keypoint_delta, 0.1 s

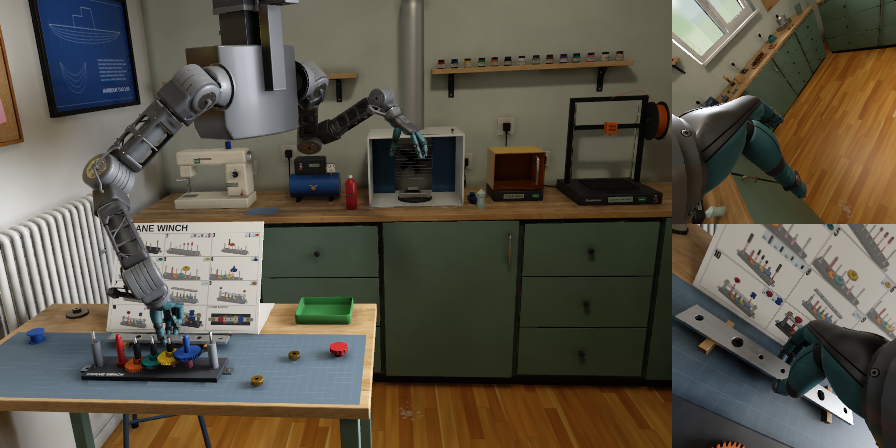R -457 637 1241, 0 100 -4, 11 4 99, 28, tips 15 25 124, 24 69 125, 6 69 125, -10 40 65. L 234 306 1905, 0 100 0, -81 0 59, 96, tips 15 12 123, 21 -106 124, 4 -106 125, -13 -107 122. Base. Camera 660, -1 28 96, 100 5 0

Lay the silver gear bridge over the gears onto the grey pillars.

R500497500502501516498499484t501517495i499491498m500491497r500500497 B500500500
